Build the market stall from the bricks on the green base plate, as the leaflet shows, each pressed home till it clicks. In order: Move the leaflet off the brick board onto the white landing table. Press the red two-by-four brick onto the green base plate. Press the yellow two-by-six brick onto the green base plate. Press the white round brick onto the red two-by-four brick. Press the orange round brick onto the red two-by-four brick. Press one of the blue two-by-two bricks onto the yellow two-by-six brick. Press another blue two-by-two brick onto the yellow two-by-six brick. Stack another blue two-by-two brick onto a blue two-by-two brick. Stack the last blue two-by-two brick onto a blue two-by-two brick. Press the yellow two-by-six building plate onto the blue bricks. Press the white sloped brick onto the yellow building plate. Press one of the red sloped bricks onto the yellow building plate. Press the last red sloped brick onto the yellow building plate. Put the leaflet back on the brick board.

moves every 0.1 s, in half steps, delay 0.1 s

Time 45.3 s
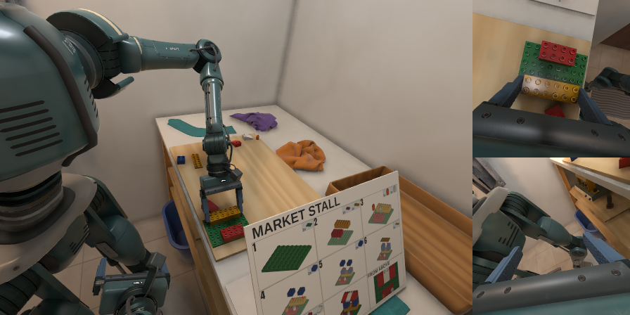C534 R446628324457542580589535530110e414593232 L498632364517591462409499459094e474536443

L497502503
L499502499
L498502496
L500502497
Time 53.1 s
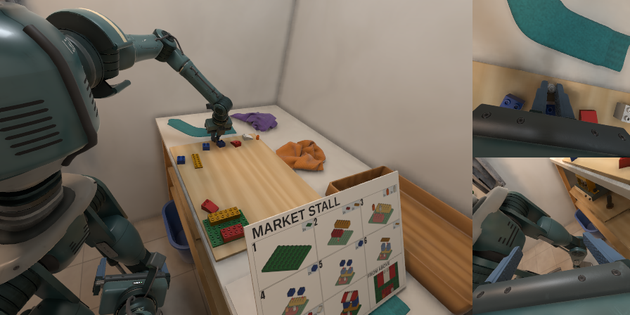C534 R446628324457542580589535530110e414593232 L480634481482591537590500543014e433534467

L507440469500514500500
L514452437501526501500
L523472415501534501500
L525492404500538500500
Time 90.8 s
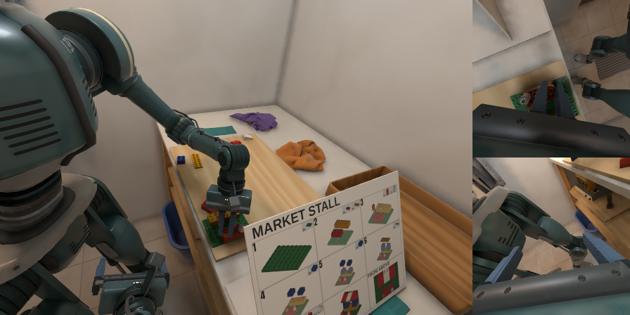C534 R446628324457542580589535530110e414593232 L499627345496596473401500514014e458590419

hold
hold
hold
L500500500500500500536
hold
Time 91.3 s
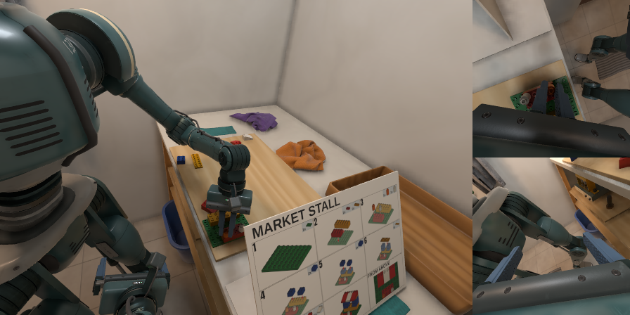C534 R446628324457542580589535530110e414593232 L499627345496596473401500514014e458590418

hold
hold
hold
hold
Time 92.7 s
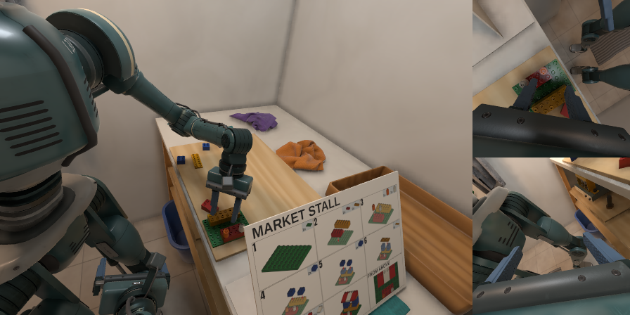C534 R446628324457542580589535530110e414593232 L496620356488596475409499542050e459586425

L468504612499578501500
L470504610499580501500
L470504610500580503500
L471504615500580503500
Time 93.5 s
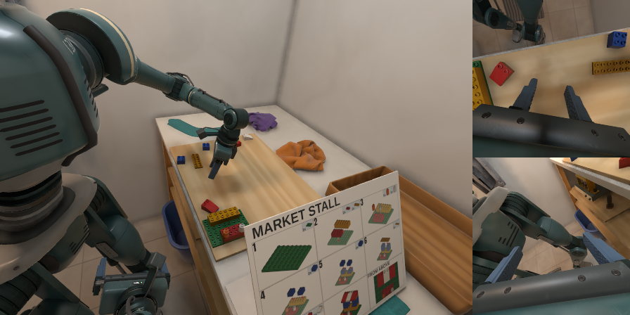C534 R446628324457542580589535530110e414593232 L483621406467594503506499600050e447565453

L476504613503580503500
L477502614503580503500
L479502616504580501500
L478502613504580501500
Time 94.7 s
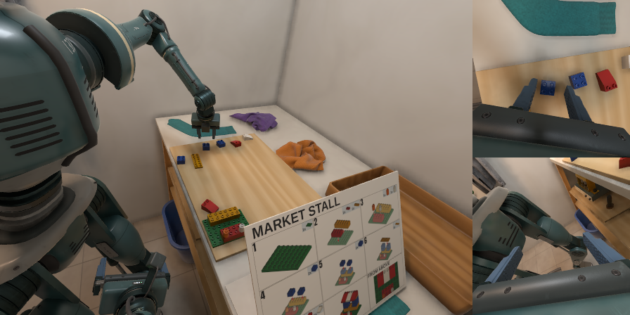C534 R446628324457542580589535530110e414593232 L472623465497592540600501506050e424521468

hold
L498528496500488497500
L495552493500480497500
L496554496500486500500
L499540499
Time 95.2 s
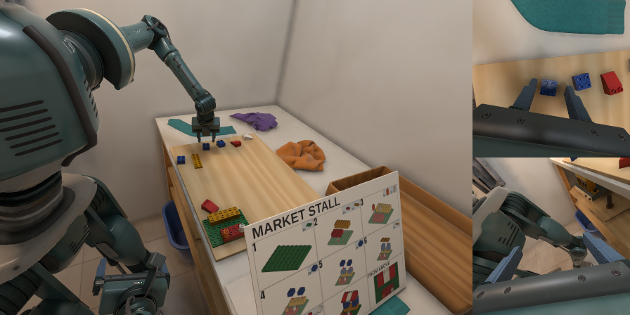C534 R446628324457542580589535530110e414593232 L471628465495592539599499514050e425526468

L499522499500498500500
hold
hold
hold
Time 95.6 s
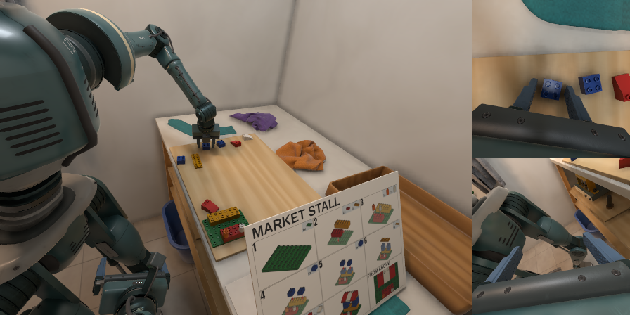C534 R446628324457542580589535530110e414593232 L471634464494592539599500516050e426531468

L501498501500500500460
L500500500500500500460
L500500500500500500460
L500500500500500500462
hold
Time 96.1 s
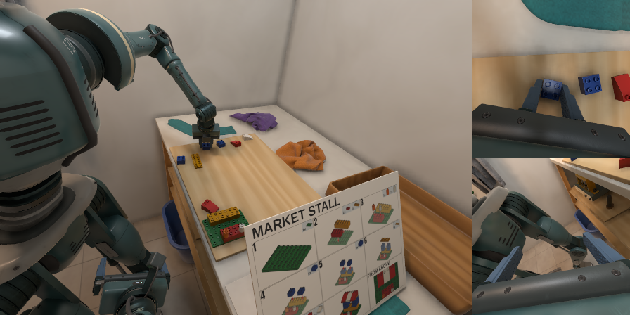C534 R446628324457542580589535530110e414593232 L471634464494592539599500516031e426531468

hold
hold
hold
L501472496500502500500
L505448486500506500500
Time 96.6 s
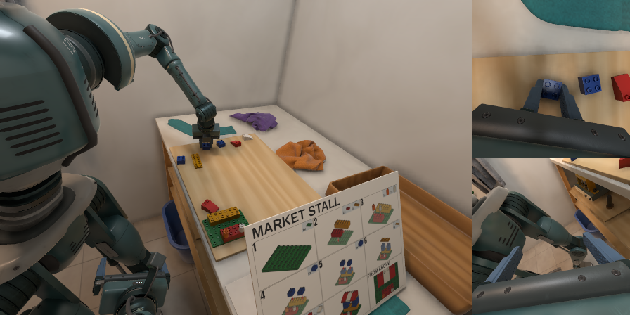C534 R446628324457542580589535530110e414593232 L471633464494592539599500516030e426531468

L517456451500518500500
L530476419500532500500
L535490405500538500500
L536494401500538500500
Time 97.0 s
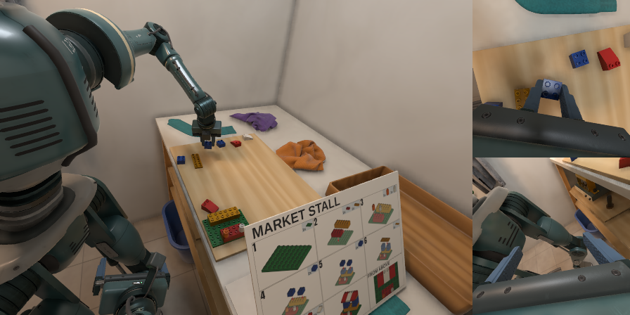C534 R446628324457542580589535530110e414593232 L476625452501592540600499499030e426530468

L538494399500540500500
L536494401500540500500
L538494402500538500500e541572475
L538494399500540500500
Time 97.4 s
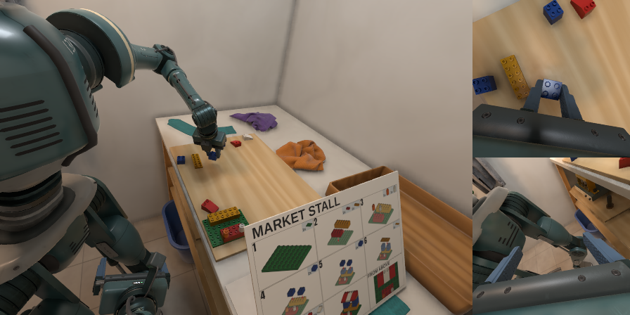C534 R446628324457542580589535530110e414593232 L484624430513592537595499469030e432546465

L538494399500540500500
L535494399500538500500
L535494399500538500500
L536494401500540500500
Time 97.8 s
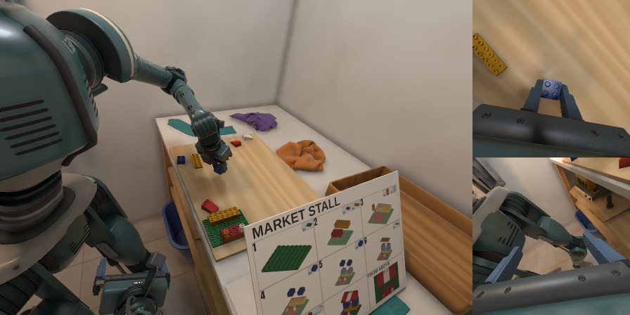C534 R446628324457542580589535530110e414593232 L492622408523592532582500442030e443561457

L536494398500540500500
L536494398500538500500
L535494402500538497500
L531494407499536499500
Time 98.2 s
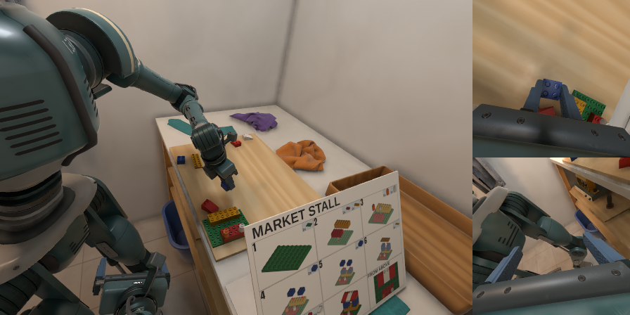C534 R446628324457542580589535530110e414593232 L500621385531592524561500421030e455572444

L527494419500532500500
L521496435500526500500
L511498464
L504500487499504499500
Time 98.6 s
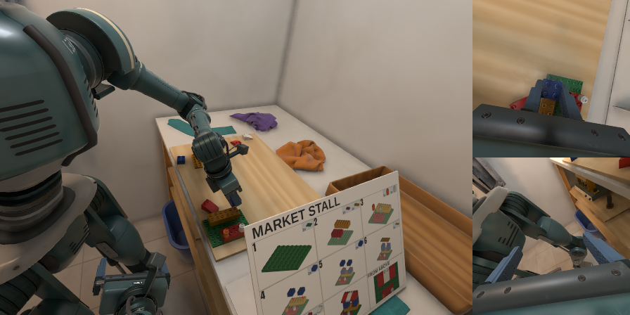C534 R446628324457542580589535530110e414593232 L506620369536592517542500409030e464575433

hold
hold
L499514501
L497526503500500503500
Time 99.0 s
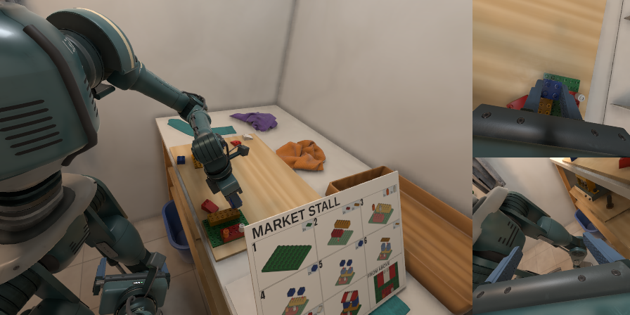C534 R446628324457542580589535530110e414593232 L506620369537592516542499409030e465576432

L497528503
L499522501
L500512500
hold
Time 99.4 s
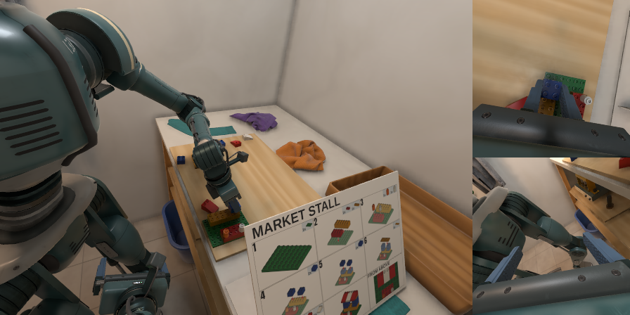C534 R446628324457542580589535530110e414593232 L505625369536592516542500409030e463577432

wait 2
L499502499500498500500
L499506499
L501506499
L503504500
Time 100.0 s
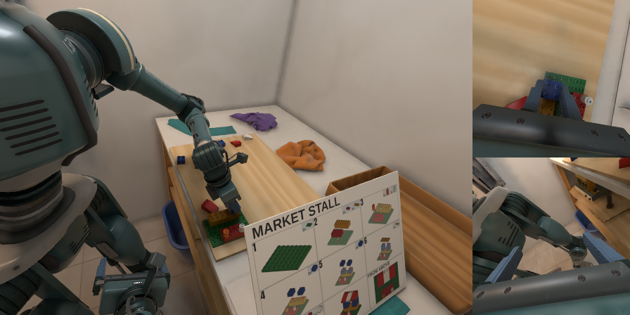C534 R446628324457542580589535530110e414593232 L505626369536592517543500409030e463577432

L501502501
L497502503
L496500502
L498500496
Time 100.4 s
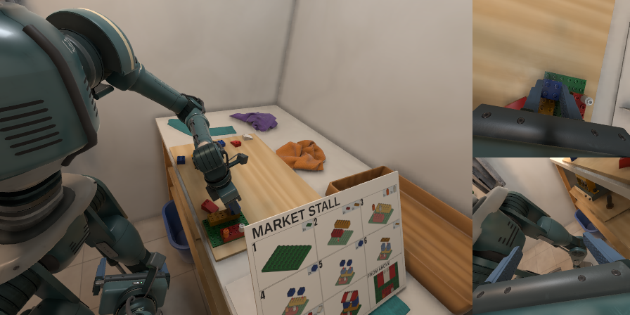C534 R446628324457542580589535530110e414593232 L505627369536592516542499409030e463577432

hold
L501500499
L501502501
L501508501
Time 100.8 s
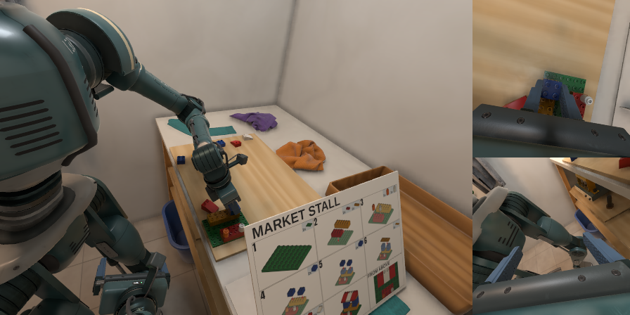C534 R446628324457542580589535530110e414593232 L505627369535592517543500409030e463578431

L501512501
L500516503
L500520503500500500500
L500520503
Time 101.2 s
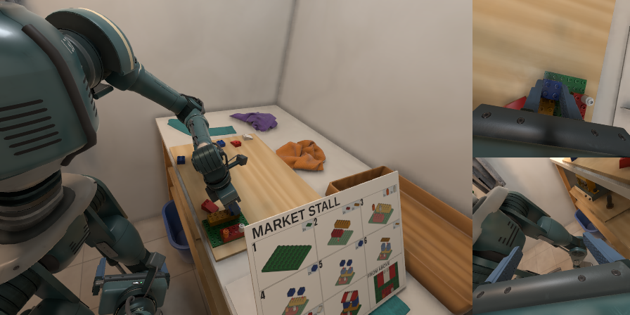C534 R446628324457542580589535530110e414593232 L505628369536592516542500409030e463578431

L500524503
L500530503
L500534503
L501502501
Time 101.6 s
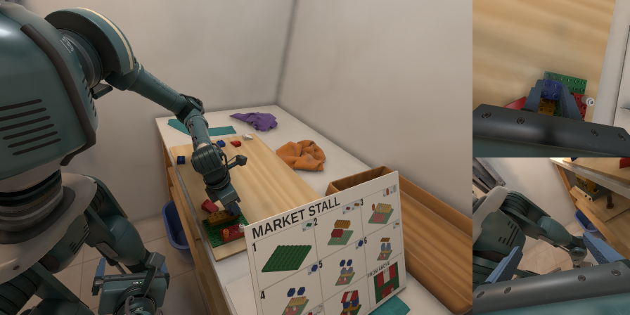C534 R446628324457542580589535530110e414593232 L505628369537592517543499410030e463578431

hold
hold
hold
hold
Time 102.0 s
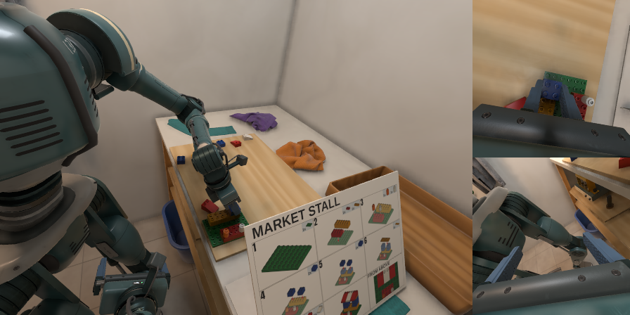C534 R446628324457542580589535530110e414593232 L505628369536592516542499409030e463578431

hold
L500500500500500500500
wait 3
L500500500500500500519
hold
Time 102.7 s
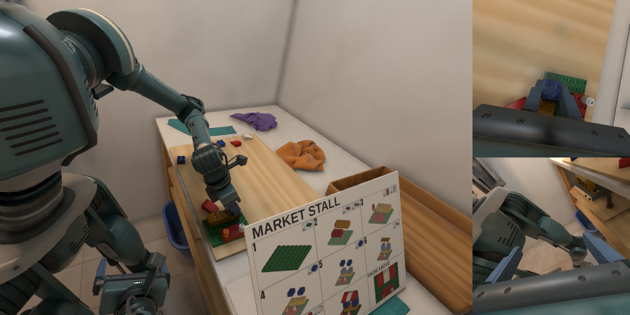C534 R446628324457542580589535530110e414593232 L505628369536592516542499409030e463578431

hold
hold
hold
hold
L501492501
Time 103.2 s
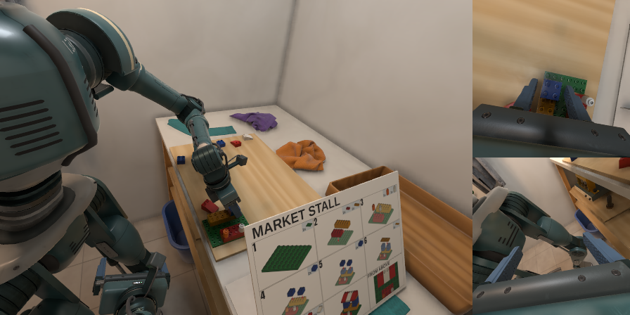C534 R446628324457542580589535530110e414593232 L505628369536592516542499409049e463578431

L499470501
L496450513500494500500
L492454544500480500500
L489468574500466500500
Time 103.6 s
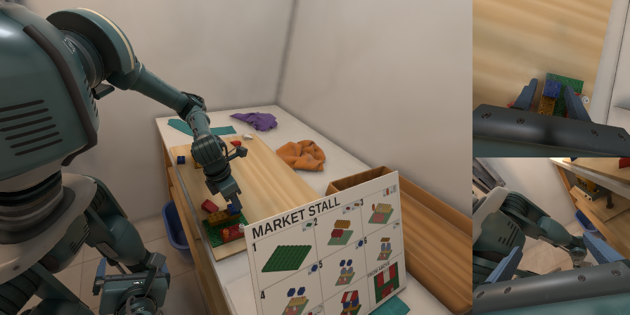C534 R446628324457542580589535530110e414593232 L505620371536592518546499411049e464576432

L485488594499458501500
L484502601499454501500
L482508606501452501500
L484508604501452501500
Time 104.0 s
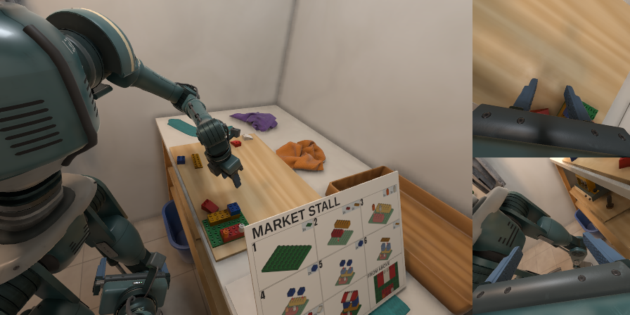C534 R446628324457542580589535530110e414593232 L502618392528592528572499431049e456571443

L484506601500452500500
L481506604500452500500
L481508604500452500500
L482508600500452500500
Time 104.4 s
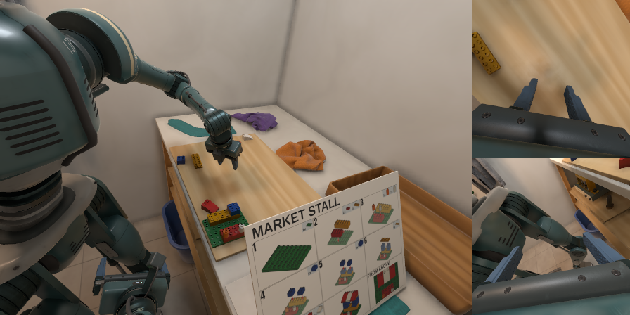C534 R446628324457542580589535530110e414593232 L498620415516592536592500461049e446564454

L481506601500452500500
L482506600500454500500
L482506600500454500500
L482506600500452500500
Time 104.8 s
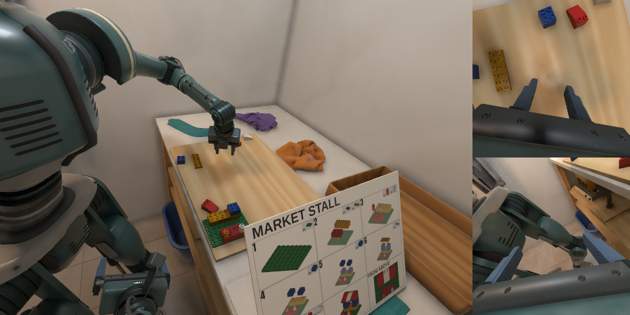C534 R446628324457542580589535530110e414593232 L493621437502592539600500497049e438554462

L482506597500452500500
L483506596500454500500
L482506594499456501500
L483504587499458501500
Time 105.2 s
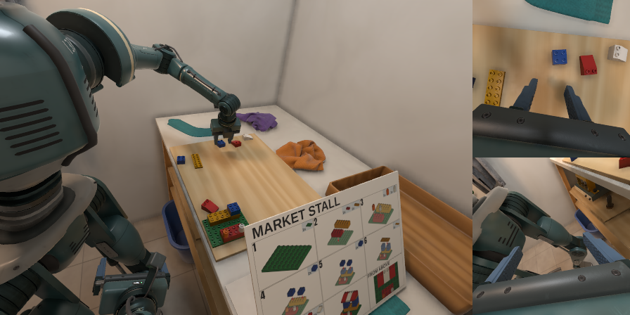C534 R446628324457542580589535530110e414593232 L489623459487592537595500532049e433545465

L487504574500464500500
L490504556500472500500
L493502529501486501500
hold
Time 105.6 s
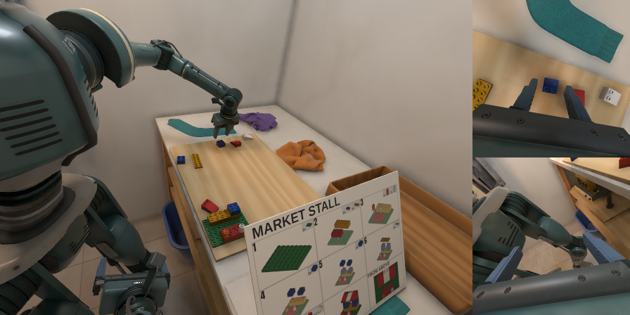C534 R446628324457542580589535530110e414593232 L487624473478592533584500555049e431542466

hold
hold
hold
L503526500
L504550498
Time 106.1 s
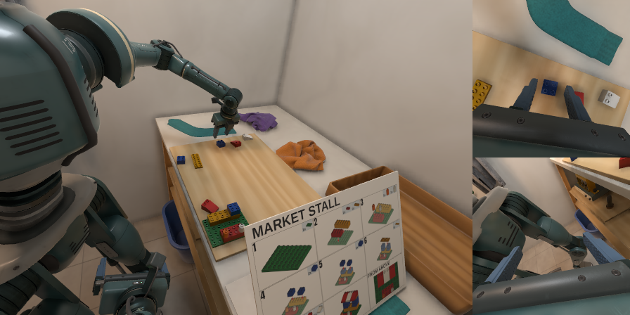C534 R446628324457542580589535530110e414593232 L486624473478592533584500555049e431542466

L503554497
L501540499
L500520500
hold
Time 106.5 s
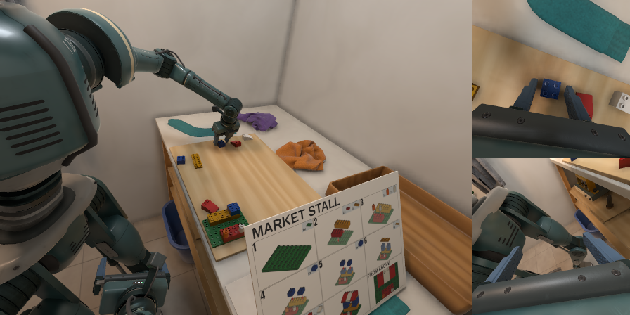C534 R446628324457542580589535530110e414593232 L487634473478592533584501555049e433549464

hold
hold
L500500500501500499460
L500500500501500499460
L500500500500500500460
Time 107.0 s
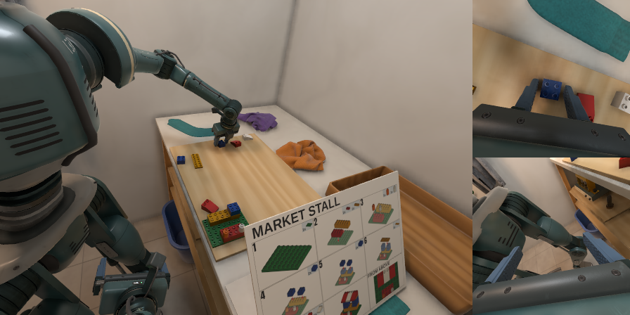C534 R446628324457542580589535530110e414593232 L487634473478592534584500554041e433549464

L500500500499500501463
hold
hold
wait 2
L501472496500502500500
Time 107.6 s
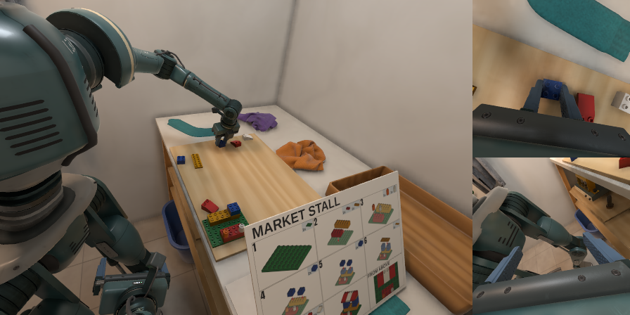C534 R446628324457542580589535530110e414593232 L487634473478592533584500555030e433549464

L505446486500508500500
L515448454501522499500
L526464421500536500500
L532474405500544500500
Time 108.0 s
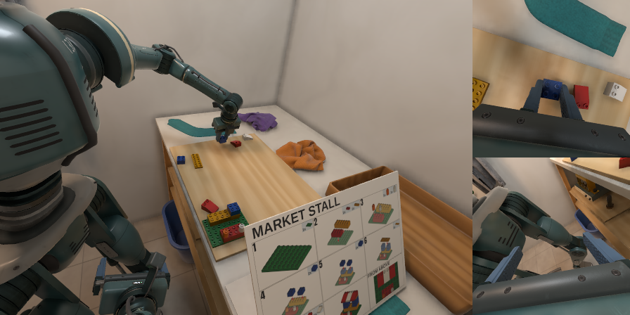C534 R446628324457542580589535530110e414593232 L489626468481592535588500547030e432545465

L534478401500546500500
L534480401500546500500
L532480399500546500500
L526484397501546501500
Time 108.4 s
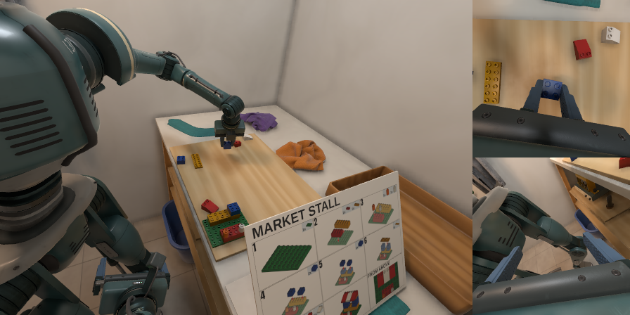C534 R446628324457542580589535530110e414593232 L496621447494592539599500515030e437551463

L518488394501548501500
L506494395500548500500
L495500393500546500500
L488504392500546500500
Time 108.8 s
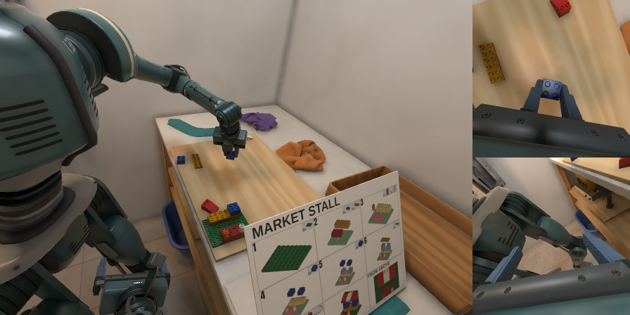C534 R446628324457542580589535530110e414593232 L500618424509592539598500479030e444560457

L485504395500546500500
L484506393500544500500
L484506393500544500500
L484506393500546500500
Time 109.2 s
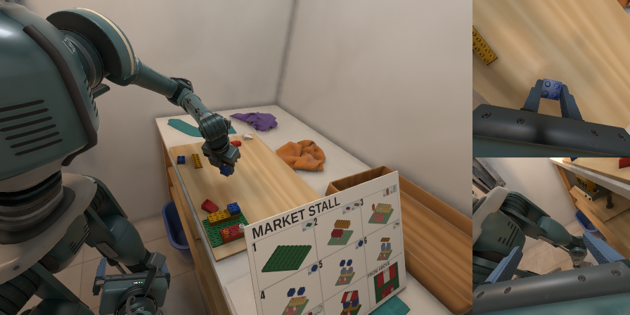C534 R446628324457542580589535530110e414593232 L497618400522591534584500446030e451570448

L482506392500546500500
L482504397500544500500
L483504400500542500500
L486504414499536501500
